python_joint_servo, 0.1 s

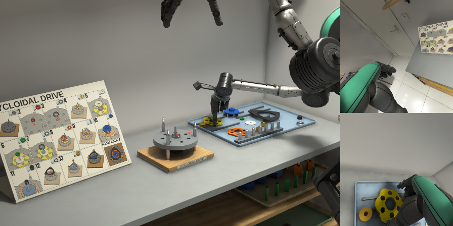R joints 5 35 16 82 -8 -80 79, 391 -635 831, 6 -11 -99, -5 -99 11, 64, tips 15 -8 124, 15 100 126, 6 43 75, -10 41 66, -21 39 60. L joints 98 27 -38 79 52 -115 30, 540 188 1366, 0 1 -100, -100 0 0, 96, tips 15 12 123, 21 -106 124, 4 -106 125, -13 -107 122, -28 -104 102. Torso joints 329. Base. Camera 624 1385 1572, -2 -94 -34, -100 3 0
right.servo_j([0.080, 0.607, 0.272, 1.424, -0.148, -1.388, 1.380])
right.gripper.move(0.064)
right.move_thumb(0.015, -0.008, 0.124)
right.move_index(0.015, 0.100, 0.126)
right.move_middle(0.006, 0.043, 0.075)
right.move_ring(-0.010, 0.041, 0.066)
right.move_little(-0.021, 0.039, 0.060)
left.servo_j([1.708, 0.469, -0.670, 1.385, 0.903, -2.009, 0.528])
left.gripper.move(0.096)
left.move_thumb(0.015, 0.012, 0.123)
left.move_index(0.021, -0.106, 0.124)
left.move_middle(0.004, -0.106, 0.125)
left.move_ring(-0.013, -0.107, 0.122)
left.move_little(-0.028, -0.104, 0.102)
torso.move(0.329)
base.move(0.000, 0.000, 0.000)

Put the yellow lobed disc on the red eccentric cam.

right.servo_j([0.081, 0.604, 0.270, 1.415, -0.151, -1.378, 1.384])
right.move_index(0.015, 0.101, 0.125)
